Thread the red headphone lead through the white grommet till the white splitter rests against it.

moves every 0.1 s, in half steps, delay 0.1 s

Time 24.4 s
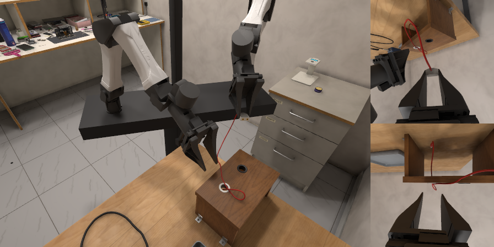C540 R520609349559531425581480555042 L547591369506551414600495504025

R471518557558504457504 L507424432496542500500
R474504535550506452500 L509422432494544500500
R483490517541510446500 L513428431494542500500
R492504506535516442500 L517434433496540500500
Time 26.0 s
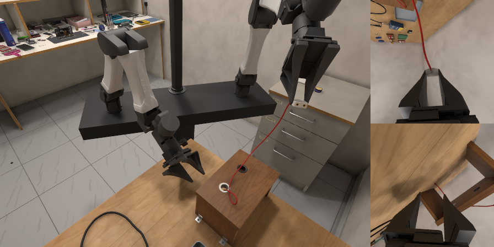C540 R513636356560541432566427515049 L561560340481539410597495477025

hold
hold
hold
hold
hold
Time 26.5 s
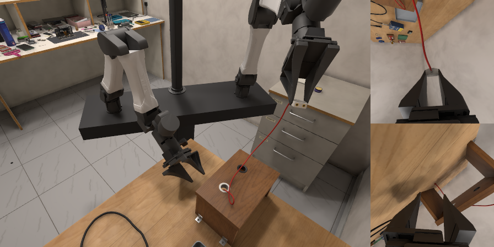C540 R513636356560541432566427515049 L561560340481539410597496477025

hold
hold
hold
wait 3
R511468469493520476500
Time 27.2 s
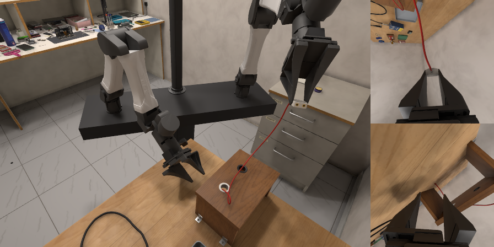C540 R513636356560541432566427515049 L561560340481539410597496477025

R525430441484540453500
R535418430479554437500
R537428434481558433500
R544460454485550443500
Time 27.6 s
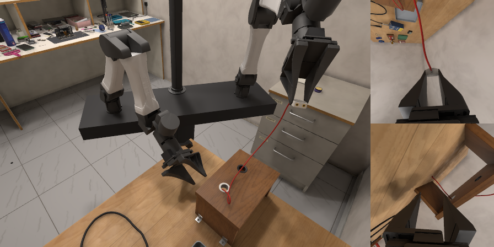C540 R516631350554528421556418509049 L561560340481539410597496477025

R545500474494536460500
R537540484503516486500
R531566488512500507500
R525560481511494514500
